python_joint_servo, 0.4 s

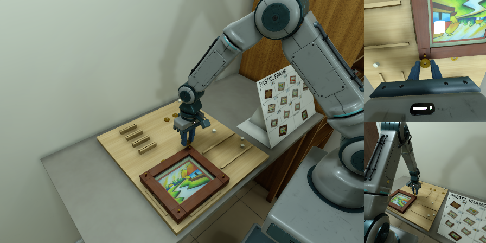R joints -10 43 -1 107 2 30 15, 548 81 91, 0 1 -100, 13 99 1, 27. Torso joints 592. Base. Camera 140 612 731, 49 -60 -63, -75 -66 4
arm.servo_j([-0.174, 0.742, -0.015, 1.867, 0.033, 0.531, 0.265])
arm.gripper.move(0.027)
torso.move(0.592)
base.move(0.000, 0.000, 0.000)

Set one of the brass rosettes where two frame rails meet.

arm.servo_j([-0.188, 0.736, -0.024, 1.883, 0.028, 0.525, 0.276])
arm.gripper.move(0.000)
